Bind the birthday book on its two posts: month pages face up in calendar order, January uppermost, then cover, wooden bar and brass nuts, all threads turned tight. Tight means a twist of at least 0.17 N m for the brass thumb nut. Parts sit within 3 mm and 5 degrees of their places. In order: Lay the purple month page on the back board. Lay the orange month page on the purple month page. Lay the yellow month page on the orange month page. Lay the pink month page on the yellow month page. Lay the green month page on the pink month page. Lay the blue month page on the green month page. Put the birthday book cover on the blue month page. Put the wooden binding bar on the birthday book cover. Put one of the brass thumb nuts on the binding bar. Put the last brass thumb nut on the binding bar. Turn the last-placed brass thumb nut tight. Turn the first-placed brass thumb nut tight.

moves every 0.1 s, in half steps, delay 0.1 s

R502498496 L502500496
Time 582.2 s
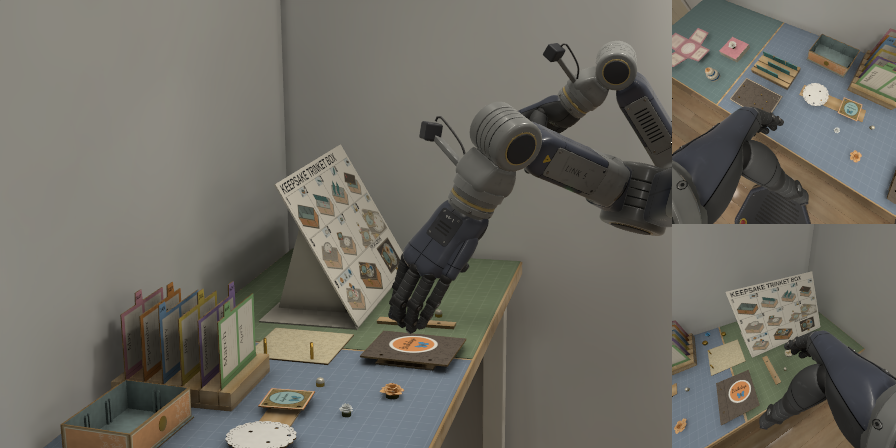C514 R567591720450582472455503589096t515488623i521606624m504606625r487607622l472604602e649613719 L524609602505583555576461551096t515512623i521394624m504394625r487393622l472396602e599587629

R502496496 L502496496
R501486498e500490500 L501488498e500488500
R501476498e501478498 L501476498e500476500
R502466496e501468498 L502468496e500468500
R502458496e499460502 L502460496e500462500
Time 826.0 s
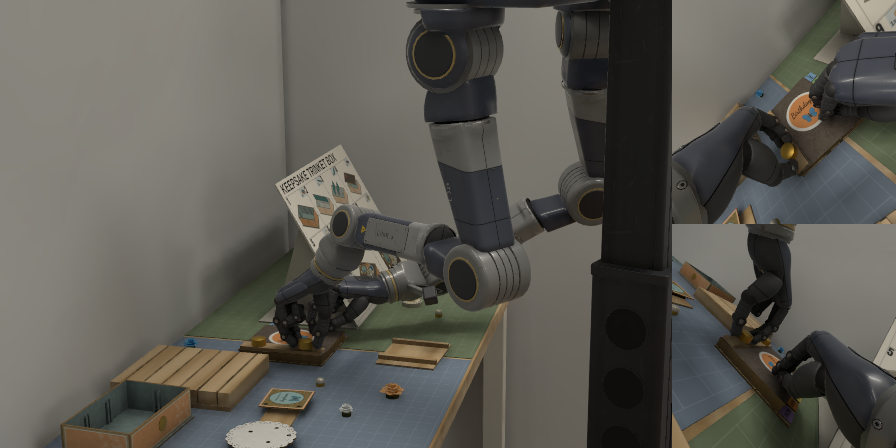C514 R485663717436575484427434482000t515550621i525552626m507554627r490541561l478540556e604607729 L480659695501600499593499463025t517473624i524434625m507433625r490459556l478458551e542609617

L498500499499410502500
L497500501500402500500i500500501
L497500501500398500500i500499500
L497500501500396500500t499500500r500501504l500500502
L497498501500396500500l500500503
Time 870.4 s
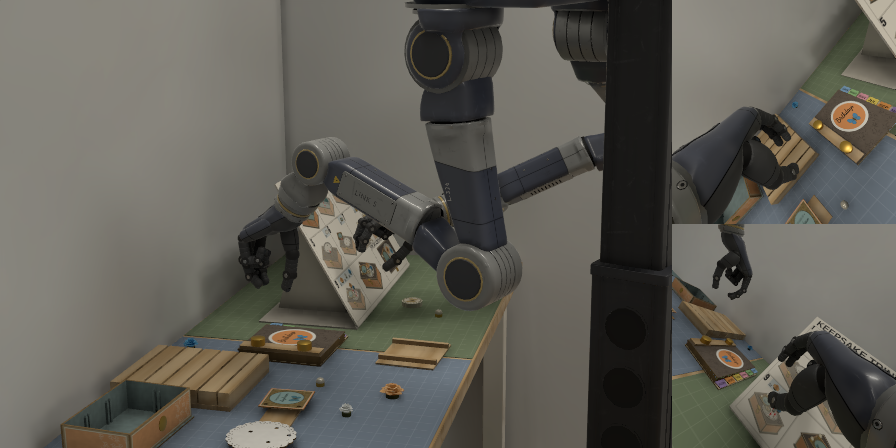C514 R511637743438577484426436482047t515516625i524578625m506578625r490540566l479539559e632586751 L468629681500600500580500441034t516478624i523429625m506429625r490460566l478461559e542609619

hold
hold
hold
hold
hold
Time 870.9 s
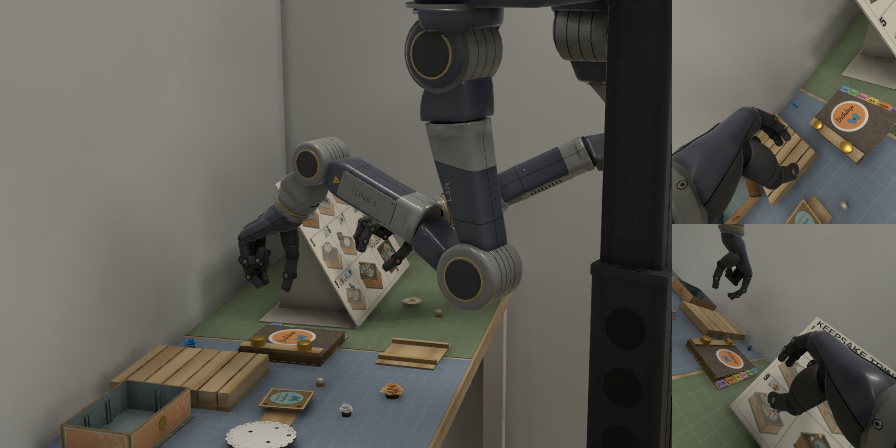C514 R511637743438577484426436482047t515516625i524578625m506578625r490540566l479539559e632586751 L468629681500600500580500441034t516478624i523429625m506429625r490460566l478461559e542609619

done
